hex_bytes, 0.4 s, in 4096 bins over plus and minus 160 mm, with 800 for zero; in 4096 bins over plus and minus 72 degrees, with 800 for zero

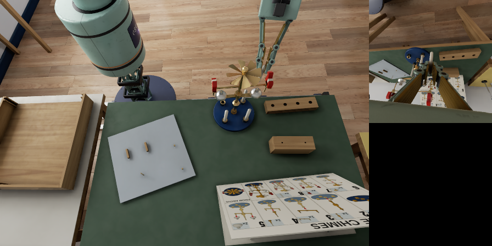R 238 650 518, -15 78 -61, 96 -2 -26, 11. Camera 1602, -9 91 41, 100 10 0

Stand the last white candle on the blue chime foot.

5CC4719E388F7F68A0F3E
